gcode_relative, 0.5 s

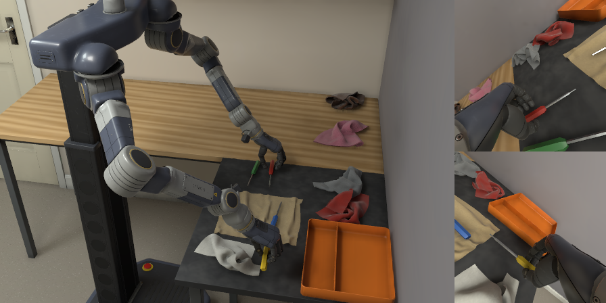R 539 -210 79, 2 8 -100, 98 21 3, 13, tips 14 32 124, 20 60 125, 4 58 125, -13 56 122, -27 56 109. L 441 305 28, 3 0 -100, -99 -16 -3, 28, tips 15 -25 124, 21 -68 125, 4 -68 125, -13 -68 121, -27 -71 110. Base. Camera 761 -1295 1129, -25 81 -54, 96 29 -1

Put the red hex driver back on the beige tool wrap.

T1 G91 G1 X0.0 Y0.0 Z0.0 A0.0 B0.0 C0.0 S0.0
T2 G91 G1 X0.6 Y0.2 Z-11.4 A0.0 B0.0 C0.0 S26.6
T2 M100 (thumb) 0.0 -1.5 0.0
T2 M100 (index) 0.0 2.0 0.0
T2 M100 (middle) 0.0 2.0 0.0
T2 M100 (ring) 0.0 1.5 0.0
T2 M100 (little) 0.0 2.1 0.0
